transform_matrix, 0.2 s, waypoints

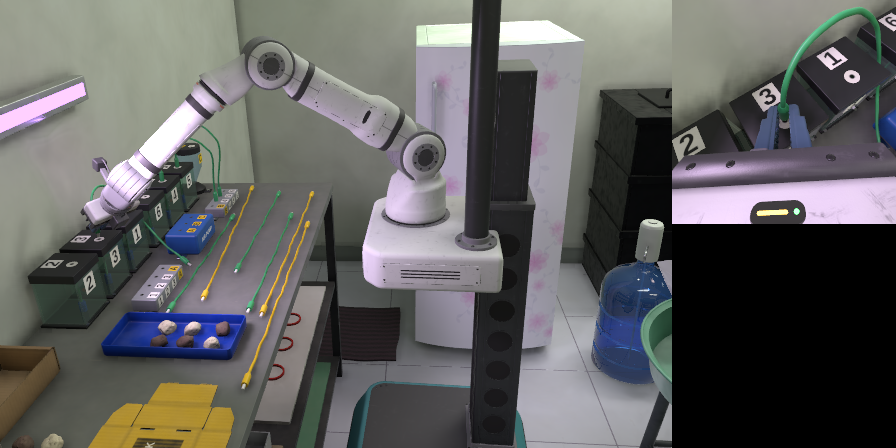R 784 190 969, 67 -38 -63, -47 -88 2, 11. Base. Camera 7 1367 1518, 17 -90 -41, -99 -16 -5
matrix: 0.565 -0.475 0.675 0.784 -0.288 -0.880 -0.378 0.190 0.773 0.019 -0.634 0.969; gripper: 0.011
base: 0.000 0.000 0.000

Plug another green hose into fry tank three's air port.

matrix: 0.566 -0.474 0.674 0.784 -0.283 -0.880 -0.381 0.190 0.774 0.024 -0.633 0.960; gripper: 0.000
